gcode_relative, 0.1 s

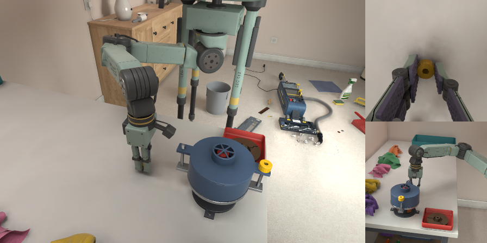R 723 -45 24, 0 0 -100, -100 -9 0, 23. Base. Camera 1104 176 489, -77 -23 -59, -32 95 4

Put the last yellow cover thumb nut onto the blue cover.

G91 G1 X0.1 Y1.1 Z15.9 A-0.1 B0.3 C9.3 S18.9
